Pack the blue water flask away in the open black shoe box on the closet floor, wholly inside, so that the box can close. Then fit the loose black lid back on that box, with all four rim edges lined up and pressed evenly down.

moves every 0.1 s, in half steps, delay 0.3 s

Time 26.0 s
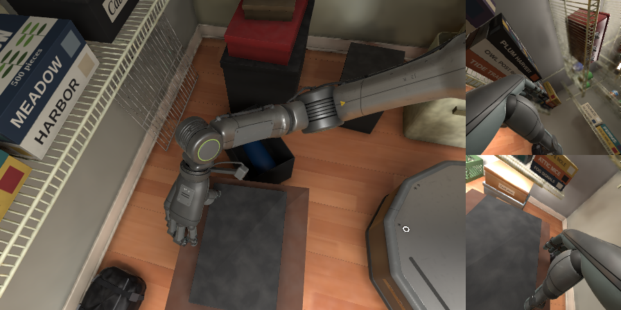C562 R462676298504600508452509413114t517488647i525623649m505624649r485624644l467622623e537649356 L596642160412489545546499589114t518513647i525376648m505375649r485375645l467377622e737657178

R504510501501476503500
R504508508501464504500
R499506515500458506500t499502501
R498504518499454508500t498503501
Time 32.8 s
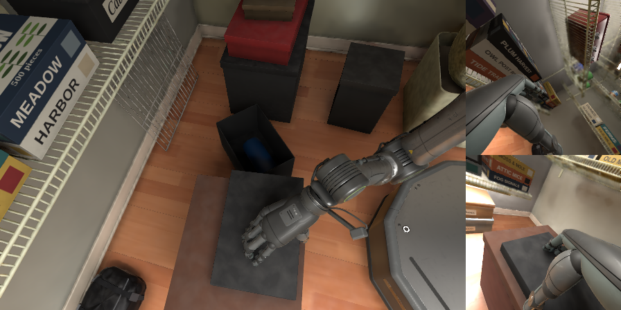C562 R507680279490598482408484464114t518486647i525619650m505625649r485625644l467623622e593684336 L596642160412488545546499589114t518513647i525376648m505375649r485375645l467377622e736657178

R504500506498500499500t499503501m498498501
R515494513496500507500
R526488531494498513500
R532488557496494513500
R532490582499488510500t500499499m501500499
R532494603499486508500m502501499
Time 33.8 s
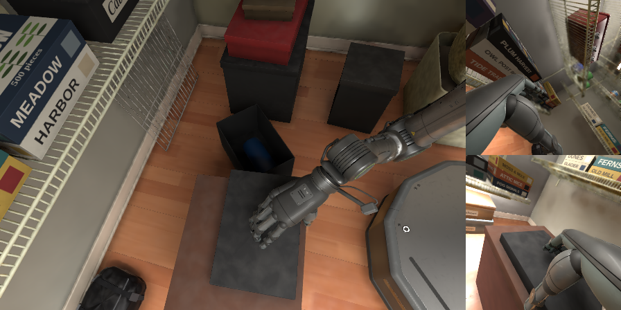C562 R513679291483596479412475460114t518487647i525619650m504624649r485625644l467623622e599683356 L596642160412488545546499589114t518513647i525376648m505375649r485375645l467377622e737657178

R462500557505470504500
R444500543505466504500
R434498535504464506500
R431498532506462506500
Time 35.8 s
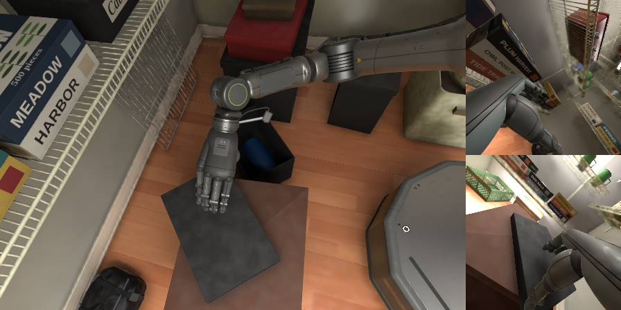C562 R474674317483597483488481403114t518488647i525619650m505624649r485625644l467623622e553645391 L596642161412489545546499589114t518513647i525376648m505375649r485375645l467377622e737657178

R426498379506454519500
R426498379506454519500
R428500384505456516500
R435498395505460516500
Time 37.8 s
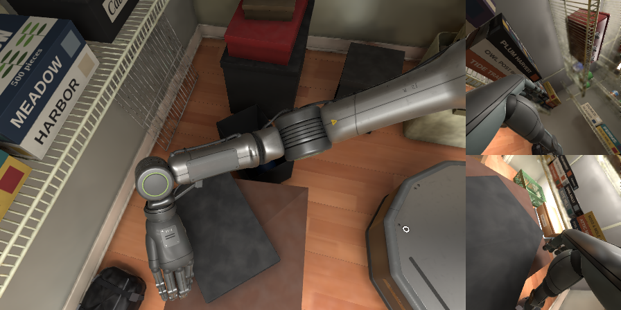C562 R446680272471594482544497410114t518487647i525619650m505624649r485625644l467623622e523636332 L596642160412489545546499589114t518513647i525376648m505375649r485375645l467377622e737657178

R553500526500484500500i500506498
R555500526500484500500i500507498
R552500527500484500500i500507498
R551498529500484500500i501506498
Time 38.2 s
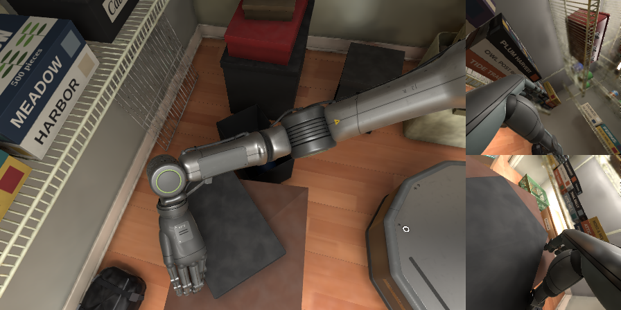C562 R453682275471594481549497413114t518487647i525619650m505624649r485625644l467623622e527641336 L596642160412488545546499589114t518513647i525376648m505375649r485375645l467377622e737657178

R551498531501482498500i500501500
R551498531501482498500i500499500
R551498531501482498500i500498501
R548500533501484498500
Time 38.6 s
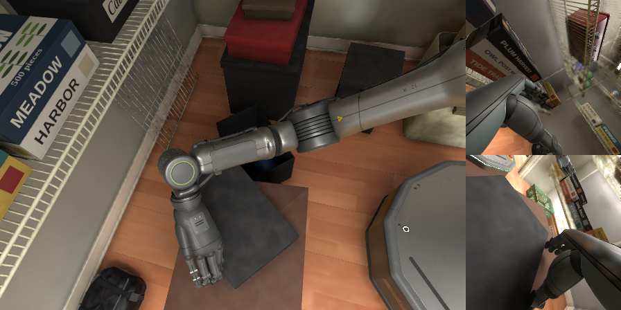C562 R461682279473594478556498417114t518488647i525626648m505624649r485625644l467623622e531646342 L596642160412489545546499589114t518513647i525376648m505375649r485375645l467377622e737657178

R548500534498484499500
R547500536500484500500
R543498535500484500500
R540498532501486498500
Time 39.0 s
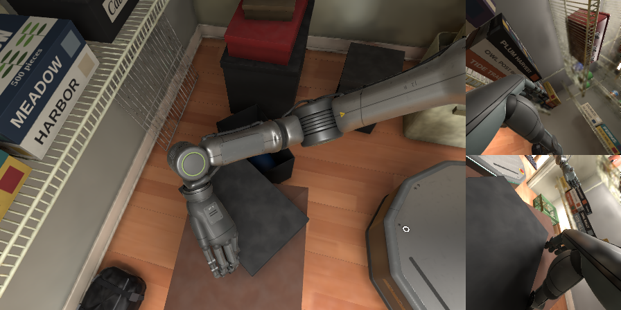C562 R470682284475594476564497423114t517488647i525625648m505624649r485625644l467623622e534649347 L596642160412489545546499589114t518513647i525376648m505375649r485375645l467377622e737657178

R527498521501490498500
hold
hold
hold
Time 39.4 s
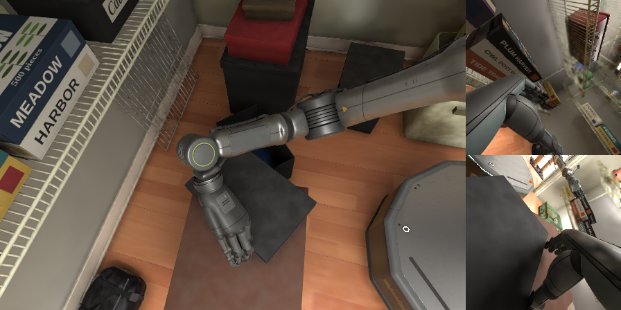C562 R477682290477594474570497429114t518488647i525625648m505624649r485625644l467623622e538651353 L596642160412489545546499589114t518513647i525376648m505375649r485375645l467377622e737657178

hold
R506498508
R510498516
R510498522500498500500
R508498520
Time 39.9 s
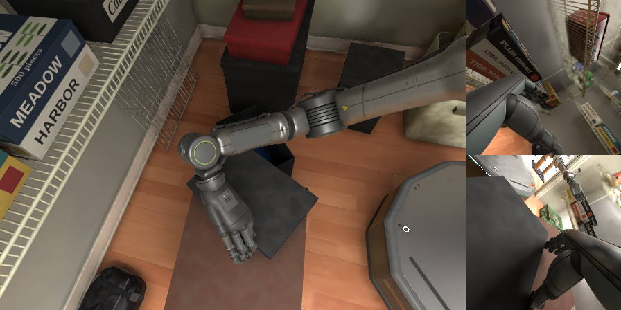C562 R478682291478594474572497430114t518488647i525625648m505624649r485625644l467623622e539652354 L596642160412489545546499589114t518513647i525376648m505375649r485375645l467377622e737657178

hold
R504500508
hold
hold
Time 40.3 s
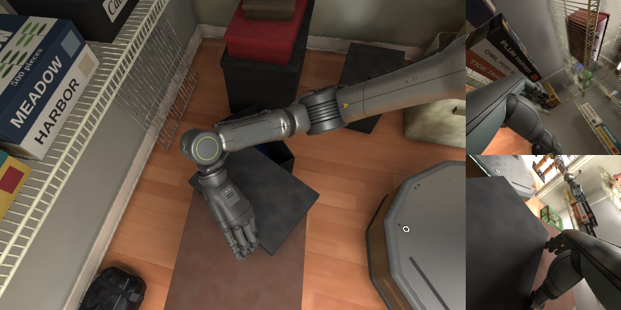C562 R479682293478594474572497431114t518488647i525625648m505624649r485625644l467623622e540652357 L596642160412489545546499589114t518513647i525376648m505375649r485375645l467377622e737657178

hold
R496478494t500505501i500496501m500498500r500497500l500499501
R494456492499500502500t500509501i500492501m500495500r500494500l500496502
R498436499501496504500t500511501i500490501m500492500r500491500l500494503
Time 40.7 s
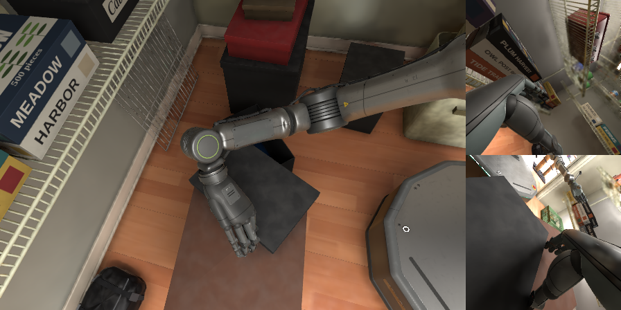C562 R479682294479594474572497431114t518488647i525625648m505624649r485625644l467623622e540652358 L596642160412489545546499589114t518513647i525376648m505375649r485375645l467377622e737657178

R514430515503490509500t500511500i500490500m500490500r500490500l500493504
R534436543505482518500t500511500i500490500m500489500r500489500
R556446567506474525500t500511500i500489500m500489500r500489500l500495502
R568456581510470528500t500505500i500490500m500489500r500489500l500494502
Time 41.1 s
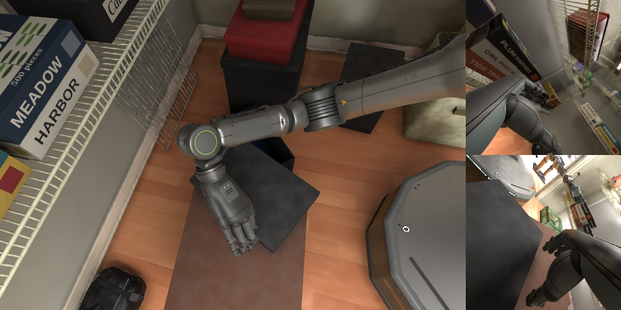C562 R479676294478594474573498432101t518498648i525615650m505618649r485618644l467618625e538650358 L596642160412489545546499589114t518513647i525376648m505375649r485375645l467377622e737657178

R573462585511468531500t500505500i500496500m500495500r500494500l500495502
R573468585510468533500t500503500i500497500m500495500r500495500l499495501
R573474587512468533500t500506500i500497500m500498500l499496500
R573480587512468533500t501522498i500488499m500493499
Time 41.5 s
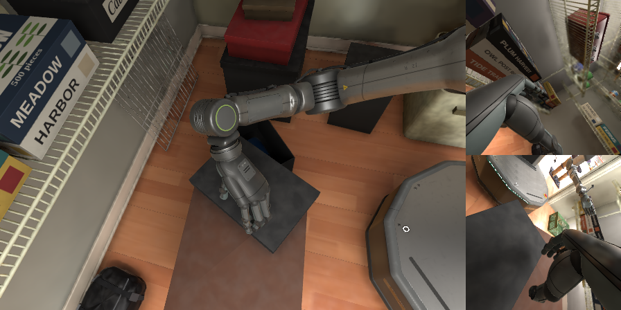C562 R487667304468591474581512442077t518509648i525602649m505604649r485604644l468607629e541648369 L596642161412488545546499589114t518513647i525376648m505375649r485375645l467377622e737657178

R571486584512468533500t500500499i500499500m500498500l500499500
R568494581512468533500t500495500
R567502579512470533500
R564510575512470535500
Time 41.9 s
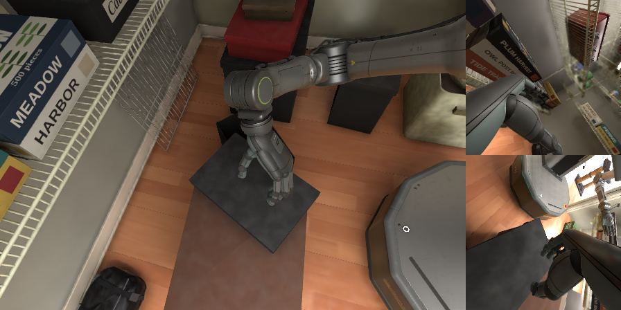C562 R498662318455585473585532459057t518522648i525594649m505599649r485601644l467602630e549643388 L596642160412489545546499589114t518513647i525376648m505375649r485375645l467377622e737657178

R561518572512470535500
R555524569512472535500
R550532565514472536500
R544538559513474538500
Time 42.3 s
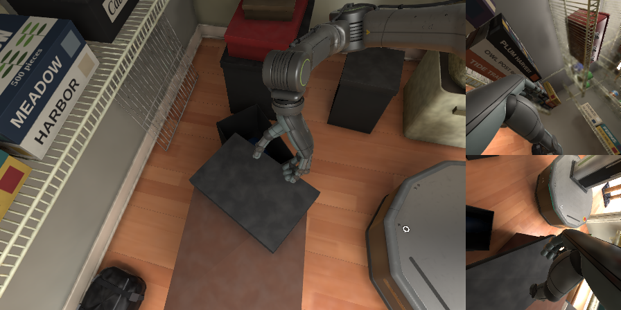C562 R508663331443577470582552476070t518512648i525599649m505600649r485601644l467603630e561633408 L596642160412489545546499589114t518513647i525376648m505375649r485375645l467377622e737657178

R538544550513474538500
R529548541510478539500
R520548534510480541500
R511548525507484544500
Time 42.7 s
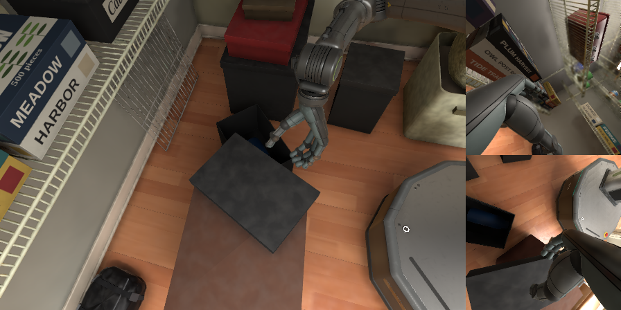C562 R515668341433566466572569493070t518512648i525599649m505600649r485601644l467603630e576622423 L596642160412489545546499589114t518513647i525376648m505375649r485375645l467377622e737657178

R505546516504486546500
R497544510502488547500
R492542504502490547500
R489540501499492548500
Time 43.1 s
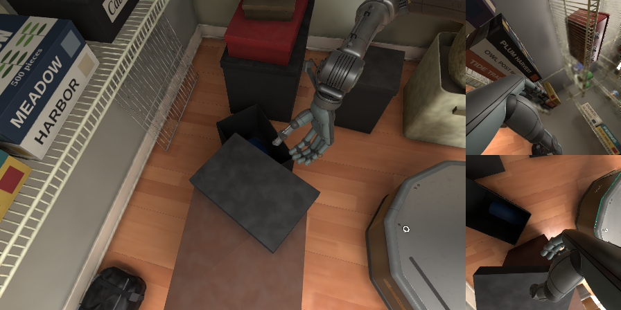C562 R518676346423550461553584504070t518512648i525599649m505600649r485601644l467603630e592623428 L596642160412489545546499589114t518513647i525376648m505375649r485375645l467377622e737657178

R488536498498492546500
R489532496496494543500
R489526494496494537500
R493518496
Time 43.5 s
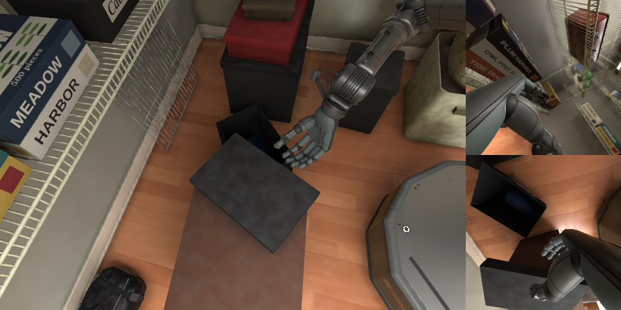C562 R516682346415529456529596506070t518512648i525599649m505600649r485601644l467603630e611636424 L596642160412489545546499589114t518513647i525376648m505375649r485375645l467377622e737657178

R496510499498498512500
hold
hold
hold
